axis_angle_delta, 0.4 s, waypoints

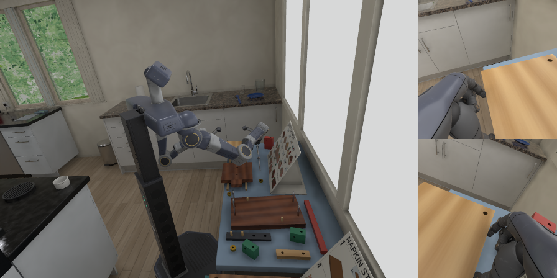R 611 -25 88, -23 23 -95, 69 72 1, 44, tips 13 6 124, 15 86 125, 6 44 74, -10 41 66, -21 39 60. L 463 107 85, 38 -29 -88, -59 -80 1, 42, tips 2 -8 123, 12 -88 125, 6 -43 72, -10 -40 65, -21 -39 58. Base. Camera -327 -1147 887, 43 79 -43, 84 -53 -13

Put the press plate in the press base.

right position: -7.3 1.0 2.5; rotation: 0.33 0.76 0.56 1.7; gripper: 4.3; thumb: 1.7 0.1 0.1; index: 0.6 0.0 0.1; middle: 0.0 0.0 0.0; ring: 0.0 0.0 -0.1; little: 0.0 0.0 0.0
left position: -5.9 -0.9 2.7; rotation: -0.44 -0.73 -0.53 1.8; gripper: 4.2; thumb: 1.4 0.2 0.2; index: 0.4 0.3 0.0; middle: 0.0 0.0 0.0; ring: 0.0 0.0 0.0; little: 0.0 0.0 0.0
base: 0.0 0.0 0.0
